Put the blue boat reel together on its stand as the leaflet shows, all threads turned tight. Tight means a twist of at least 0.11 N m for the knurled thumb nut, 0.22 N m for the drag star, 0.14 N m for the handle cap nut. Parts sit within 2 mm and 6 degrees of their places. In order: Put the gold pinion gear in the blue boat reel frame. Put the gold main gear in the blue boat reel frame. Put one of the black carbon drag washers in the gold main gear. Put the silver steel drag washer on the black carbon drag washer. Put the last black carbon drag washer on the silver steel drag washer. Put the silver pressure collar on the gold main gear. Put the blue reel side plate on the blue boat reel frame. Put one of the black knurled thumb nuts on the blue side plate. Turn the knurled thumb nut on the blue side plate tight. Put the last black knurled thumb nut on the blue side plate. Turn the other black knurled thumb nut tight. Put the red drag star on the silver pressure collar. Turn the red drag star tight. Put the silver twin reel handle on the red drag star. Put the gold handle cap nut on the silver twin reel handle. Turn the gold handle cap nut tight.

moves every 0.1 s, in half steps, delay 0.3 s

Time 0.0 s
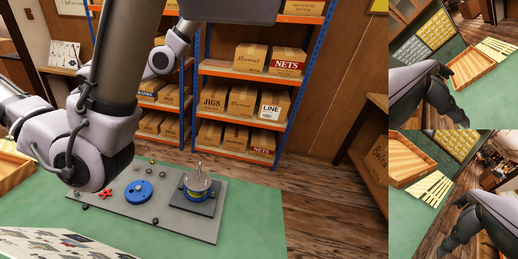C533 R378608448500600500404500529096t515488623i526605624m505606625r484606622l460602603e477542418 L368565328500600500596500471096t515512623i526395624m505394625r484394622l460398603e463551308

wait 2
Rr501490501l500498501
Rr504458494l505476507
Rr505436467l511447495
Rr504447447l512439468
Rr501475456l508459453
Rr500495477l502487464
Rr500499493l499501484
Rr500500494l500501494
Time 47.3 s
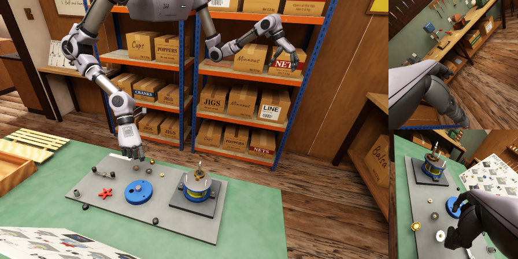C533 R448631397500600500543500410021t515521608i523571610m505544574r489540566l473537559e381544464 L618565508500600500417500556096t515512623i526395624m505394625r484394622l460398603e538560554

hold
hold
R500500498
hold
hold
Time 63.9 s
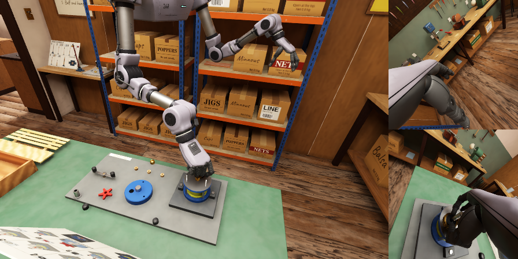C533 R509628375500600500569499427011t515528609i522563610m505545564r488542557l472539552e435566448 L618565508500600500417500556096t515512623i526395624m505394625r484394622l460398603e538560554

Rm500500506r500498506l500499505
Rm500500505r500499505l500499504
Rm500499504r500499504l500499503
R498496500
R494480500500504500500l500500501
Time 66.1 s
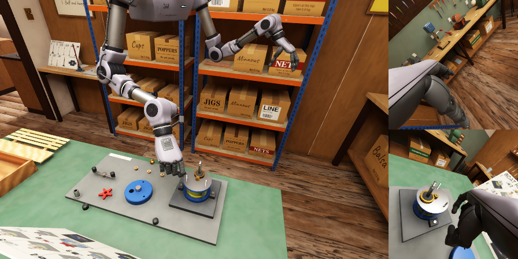C533 R487625373500600499543499410016t515525609i523568611m505543575r489540566l473537559e417564450 L618565508500600500417500556096t515512623i526395624m505394625r484394622l460398603e538560554

Rm500539509
Rm500519500
hold
hold
hold
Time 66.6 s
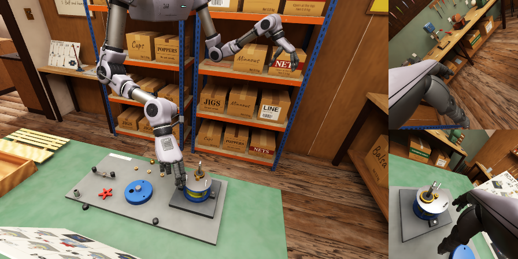C533 R487625373500600499543499410092t515492624i526604625m505594626r489540566l473537559e417564450 L618565508500600500417500556096t515512623i526395624m505394625r484394622l460398603e538560554

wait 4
R498484500500506500500t500506501i500496501m500498500
R490468499500512500500t500510501i499493501m500495500
R462468496500524500500t500512501i499490501m500492500
R434478494502536500500t500512500i499490500m500490500
R418486493502538500500t500511500i499490500m500489500
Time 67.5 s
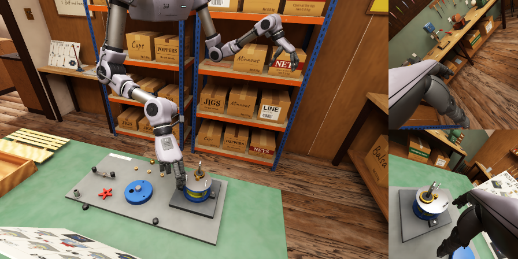C533 R487623373500600499541499409096t515489623i526605625m505606625r489540566l473537559e417564450 L618565508500600500417500556096t515512623i526395624m505394625r484394622l460398603e538560554

R418494493500534500500t500511500i499490500m500489500
R414498493500532500500t500511500i499489500m500489500
R414500493500530500500t500512500i499489500m500489500
R416502493500530500500t500512500i499489500m500488500
R416506493500530502500t500510500i499489500m500488500
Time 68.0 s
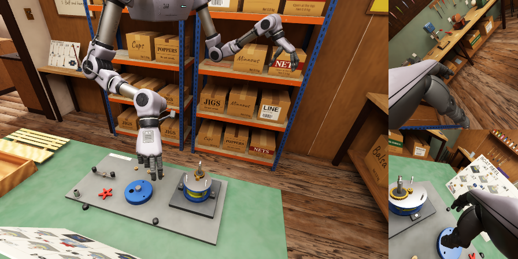C533 R470618371500600500513500401068t515507624i524589626m505592625r489540566l473537559e403558447 L618565508500600500417500556096t515512623i526395624m505394625r484394622l460398603e538560554

R416508493500528502500t500509500i499489500m500488500
R416510493500528500500t500501500i499495500m500489500
R416512493500528500500t500502500i500495500m500495500
R416512493500528500500t500502500m500496500
R418514493500528500500i500496499m500500499
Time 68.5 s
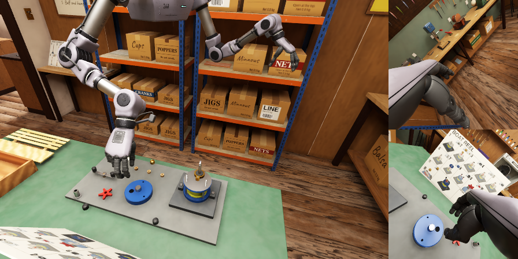C533 R446619369500600500485500401035t515523624i523572626m505574625r489540566l473537559e387547442 L618565508500600500417500556096t515512623i526395624m505394625r484394622l460398603e538560554

R416516493500528502500t500499500i500499500m500499500
R418520495500528502500t500499500
R420524494500530500500t500504499i500499500m500498500l500500499
R422528494502532500500t500501500i500501500m500499500l500500501
R424532494500532500500t500502500i500499500l500501500
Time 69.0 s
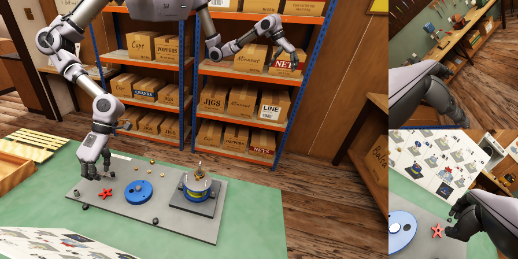C533 R424623367500600500459500409026t515526624i522566625m505568625r489540566l473537559e378535436 L618565508500600500417500556096t515512623i526395624m505394625r484394622l460398603e538560554

R440538497500530500500i500501500l500500501
R458540500500526502500
R476536499500520502500
R490526499500512500500
R496514498500506500500
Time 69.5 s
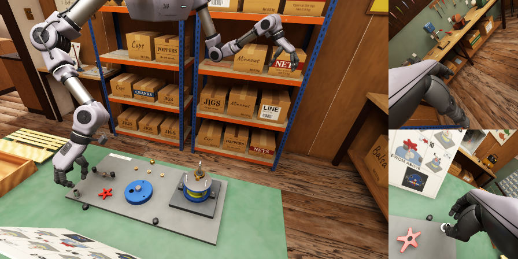C533 R404630365501600500437500423025t515527624i522566625m505566625r489540566l473538560e377534435 L618565508500600500417500556096t515512623i526395624m505394625r484394622l460398603e538560554

hold
R500500500
hold
R500502500
R500514502
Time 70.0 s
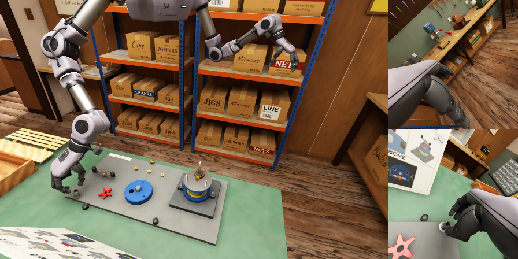C533 R400637365501600500427500432025t515527624i522567625m505566625r489540566l473538560e381539437 L618565508500600500417500556096t515512623i526395624m505394625r484394622l460398603e538560554

R500526502500500502500
R502530502
R502526500
R500520500
R500512500
hold
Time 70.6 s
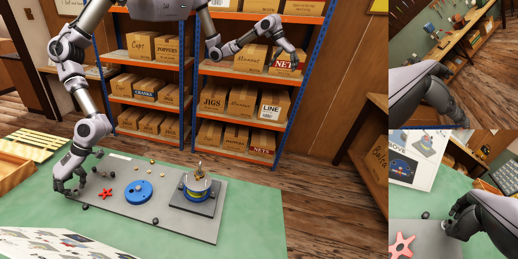C533 R400641365500600500427500432025t515527624i522567625m505566625r489540566l473538560e385544439 L618565508500600500417500556096t515512623i526395624m505394625r484394622l460398603e538560554

hold
R500500500t500501500i500498500m500499500
Rt500504500i500495500m500496500
hold
Rt500504500i500495500m500495500
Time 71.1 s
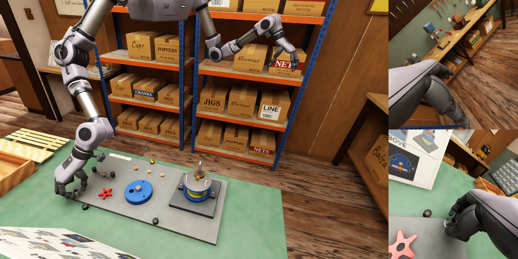C533 R400644365500600500427500432025t515527624i522567625m505566625r489540566l473538560e387546440 L618565508500600500417500556096t515512623i526395624m505394625r484394622l460398603e538560554

Rt500503500i500495500m500495500
Rt500503500i500495500m500495500
Rt500503500i500495500m500495500
Rt500501500i499494500m500495500
Rt500502499i500498499m500499499l500500499
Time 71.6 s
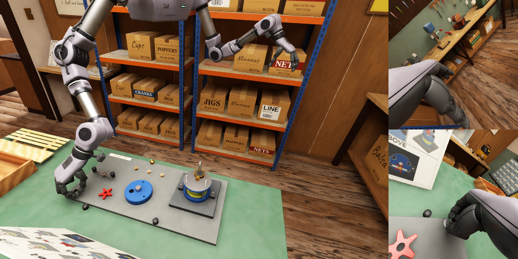C533 R400644365500600500427500432013t515532624i522560625m505560625r489540566l473538560e387546440 L618565508500600500417500556096t515512623i526395624m505394625r484394622l460398603e538560554

Rt500507498i500497498m500498498r500501499l500500498
Rt501512497i500497498m500497498r500500497l500500497
Rt501512496i500496498m500496498
Rt501511497i500495498m500495498r500500497l500500497
Ri500494498r500500497
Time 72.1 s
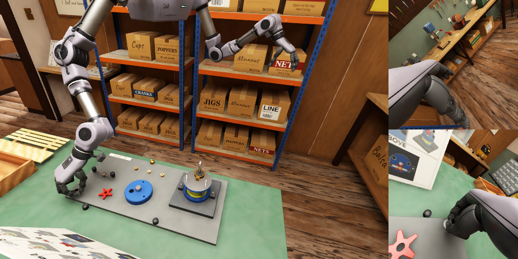C533 R400644365500600500427500432010t515533624i521557625m505558625r489540565l473538559e387546440 L618565508500600500417500556096t515512623i526395624m505394625r484394622l460398603e538560554

Rl500500498
Rr500500497l500500498
hold
R500496500500498500500r500501497l500501498
R500476500
R502450500500496500500
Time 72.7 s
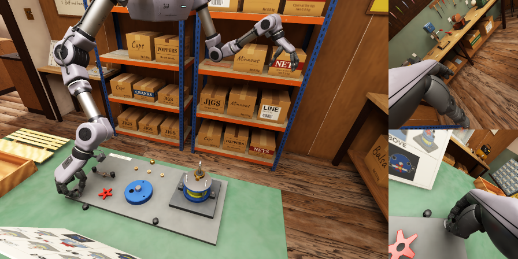C533 R400644365500600500427500432008t515534624i521557625m505558625r489540560l473538555e387546440 L618565508500600500417500556096t515512623i526395624m505394625r484394622l460398603e538560554

R512426499500488500500r500501499l500501498
R528412502500478500500
R548414505500472500500
R568422506502470500500r500501499l500501499
R580432506502470500500
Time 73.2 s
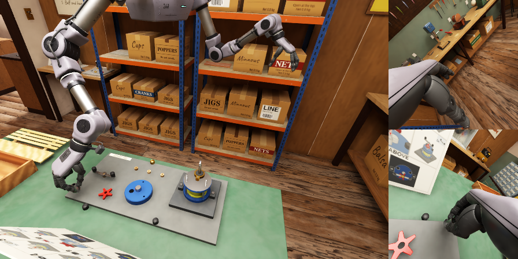C533 R401635365500600500430499428008t515534624i521557625m505558625r488541557l473539553e379537437 L618565508500600500417500556096t515512623i526395624m505394625r484394622l460398603e538560554

R586444507500470500500
R592452509500468500500
R598458507500468500500
R598466507500470500500
R598470507500472500500
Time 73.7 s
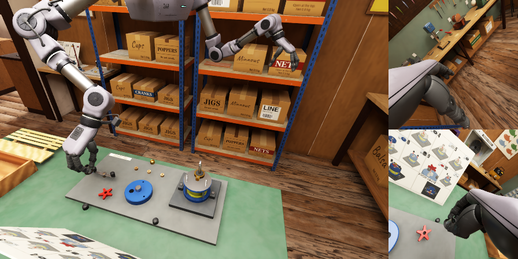C533 R419614367499600499452499412008t515534624i521557625m505558625r488543556l472540551e373523428 L618565508500600500417500556096t515512623i526395624m505394625r484394622l460398603e538560554

R598474509500472500500
R602476510500470500500
R602482510500470500500
R604486510500470500500
R604488508500468500500
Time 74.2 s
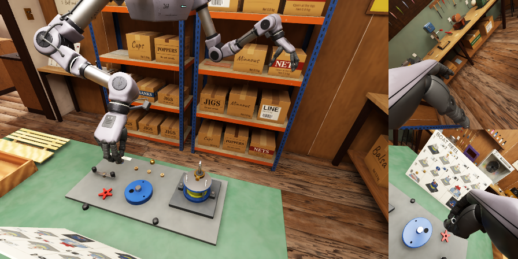C533 R446605370499600499479499402008t515534624i521557625m505558625r488543556l472540551e381538434 L618565508500600500417500556096t515512623i526395624m505394625r484394622l460398603e538560554

R604490508500468500500
R602494510498470500500
R606498510498468500500
R604502510500466500500
R602506508500464500500
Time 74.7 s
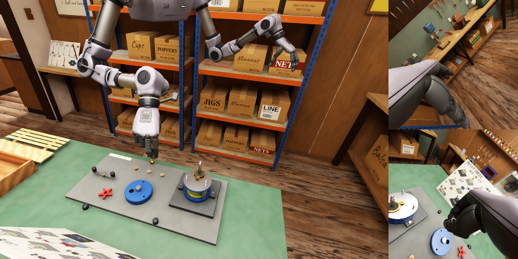C533 R474601372498600499508499400008t515534624i521557625m505558625r488543556l472540551e405558445 L618565508500600500417500556096t515512623i526395624m505394625r484394622l460398603e538560554

R592512509500464498500
R580518508500464498500
R554524505498470500500
R528526502498478500500
R508518502500488498500
